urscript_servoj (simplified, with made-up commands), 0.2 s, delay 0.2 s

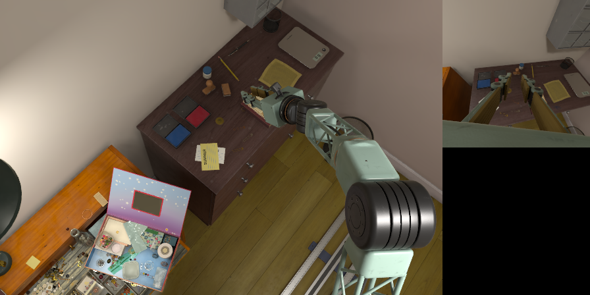R joints 30 31 105 90 23 71, 912 -368 373, 74 1 -67, -1 -100 -3, 30. Torso joints 146. Base. Camera 401 176 1561, 30 -26 -92, -55 -84 6
servoj([0.5311, 0.5403, 1.8368, 1.5631, 0.3935, 1.2318])
rq_move(211)
set_torso([0.146])
set_base([0.000, 0.000, 0.0000])

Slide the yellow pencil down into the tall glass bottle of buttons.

servoj([0.5386, 0.6986, 1.6533, 1.5162, 0.4023, 1.2685])
